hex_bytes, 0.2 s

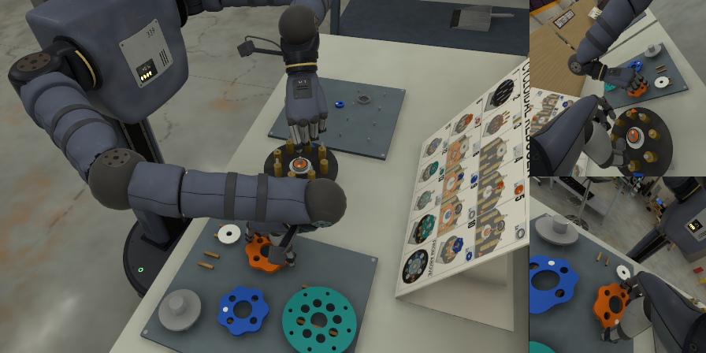R -55 688 443, 0 100 0, -83 0 56, 56, tips 15 0 125, 15 98 126, 6 43 69, -10 40 61, -21 40 54. L 14 569 619, 1 100 0, -1 0 100, 23, tips 16 -20 107, 17 -73 107, 6 -43 74, -10 -40 66, -22 -40 57. Base. Camera 707, -7 73 68, 100 9 0

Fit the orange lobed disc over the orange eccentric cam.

80080080080080080091980C7F48008008008008008017DC8027FF7DD7F87FE7EC800800800800800800C0A800800800800800800800800800800800800800800800800800800
